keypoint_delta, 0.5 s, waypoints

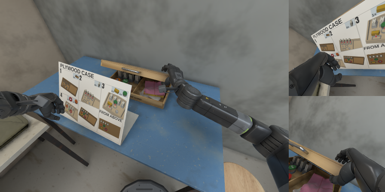R 102 371 500, -33 66 67, 12 -68 73, 54, tips 15 12 124, 21 81 126, 4 81 125, -13 81 122, -28 83 110. L -342 383 263, 0 100 0, 8 0 -100, 16, tips 15 -31 124, 21 -62 125, 4 -63 125, -13 -63 121, -28 -65 109. Base. Head 0 42. Camera 561, 0 72 69, 100 0 0

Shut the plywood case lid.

R485549468513492521494486504t500502500m500500500r500500500l500500500 L500500500500500500500500500t500501501i500500500m500500500r500500500l500500500
